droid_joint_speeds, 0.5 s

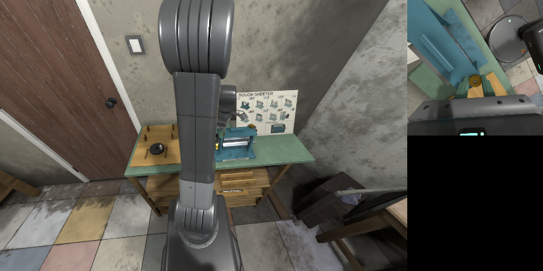R joints 13 21 101 0 59 -74, 422 -154 187, 0 0 -100, -87 50 0, 28. Torso joints 459. Base. Head -5 44. Camera -88 -8 684, 71 -7 -70, -9 -100 0

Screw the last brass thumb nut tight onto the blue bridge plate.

[0.00, 0.00, 0.00, 0.00, 0.00, 2.02, 1.00, 0.000, 0.000, 0.000, 0.000, 0.00, 0.00]
